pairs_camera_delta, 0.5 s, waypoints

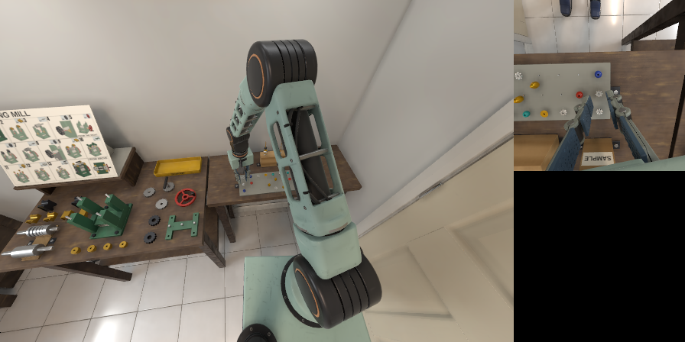R -68 37 836, 0 62 79, -93 28 -22, 28. Base. Camera 734, 0 -62 -79

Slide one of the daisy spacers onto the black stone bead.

position x=+1 y=+19 z=+27 grip=-4 | base forward=+0 left=+0 turn_left=+0.0
